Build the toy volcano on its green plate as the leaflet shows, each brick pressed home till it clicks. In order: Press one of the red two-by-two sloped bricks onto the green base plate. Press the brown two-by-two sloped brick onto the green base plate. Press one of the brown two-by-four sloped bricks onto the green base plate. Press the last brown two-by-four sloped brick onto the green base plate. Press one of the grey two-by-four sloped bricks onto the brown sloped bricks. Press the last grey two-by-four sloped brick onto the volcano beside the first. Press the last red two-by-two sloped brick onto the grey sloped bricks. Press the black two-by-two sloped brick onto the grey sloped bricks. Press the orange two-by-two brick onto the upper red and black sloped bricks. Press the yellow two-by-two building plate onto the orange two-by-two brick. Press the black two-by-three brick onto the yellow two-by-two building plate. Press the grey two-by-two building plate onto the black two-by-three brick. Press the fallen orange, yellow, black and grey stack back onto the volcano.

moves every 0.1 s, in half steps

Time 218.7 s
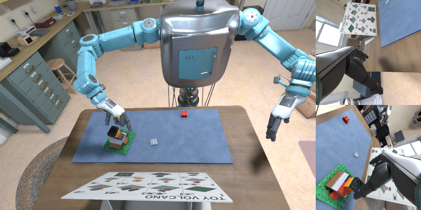C547 R444636346491596473595500468072t515488623i516605624m506544574e410583433 L604632331520594472582500558096t515512623i521394624m504394625e656613409

R524494496505520498500t500515500i500489501
R529498494508524497500t500512496i500488500
R536506495509530495500t500509491i500489494e503496488
R543514493510536493500t501512483i500488486
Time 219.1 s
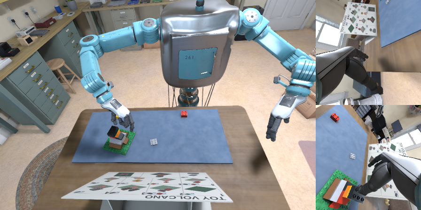C547 R449635345488597479589501454047t515506622i516591625m506544574e410583431 L604632331520594472581500558096t515512623i521394624m504394625e655612409

R547524493508540493500i500488483
R550534492508542493500t500504491i501491488
R550542492509544491500t499504497i500497495
R551546491510544489500t500502500i500500499
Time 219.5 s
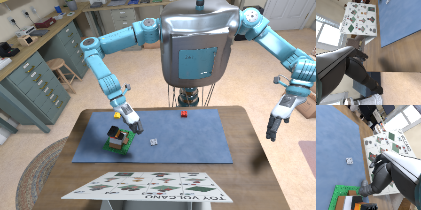C547 R459641344488599488571500430029t516516607i516576608m506544574e412586426 L604632331520594472581500558096t515512623i521394624m504394625e655612409

R548552492508542488500t501508498i501495498m500500498
R547554493507542490500t500501500i500498500m500500501
R542552495504538491500i500500501
R538546494504534491500i500502501
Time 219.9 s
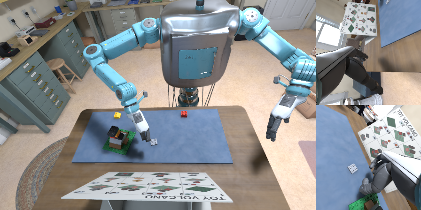C547 R471653342494600498544500410025t516520607i516574607m506544574e416592419 L604632331520594472581500558096t515512623i521394624m504394625e655612409

R531540495502528492500t500499500i500501500e518524475
R524532496501524494500e513516482
R519524498501518494500
R513516500502512496500
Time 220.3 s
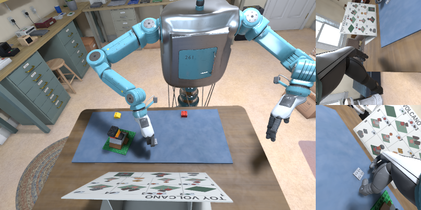C547 R476660342499600499528500404026t516519607i516575608m506544575e419596415 L604632331520594472582500558096t515512623i521394624m504394625e655613409

R505508498501506498500
R503502499
hold
hold
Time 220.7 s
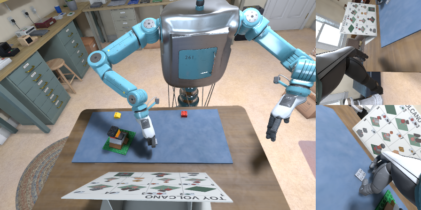C547 R478662341500600500525500403026t516519607i516575607m506544575e420597414 L604632331520594472582500558096t515512623i521394624m504394625e655612409

R504508502500506500500
R508518502500512500500
R509524500500512500500
R506524501500508500500
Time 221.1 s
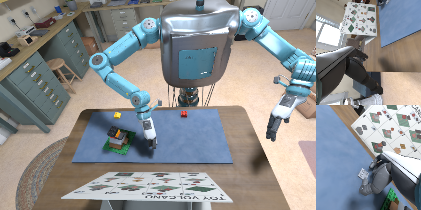C547 R479665342500600500518500402026t516519607i516575607m506544575e421599413 L604632331520594472581500558096t515512623i521394624m504394625e655613409

R504524502500504500500
R500522500
R500518500
R500514500
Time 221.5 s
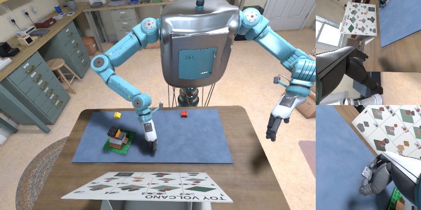C547 R479670342500600500517500401026t516519607i516575607m506544575e422602413 L604632331520594472582500558096t515512623i521394624m504394625e655613409

hold
R500504500
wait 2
Rt501505500i500496501
hold
Ri501495501
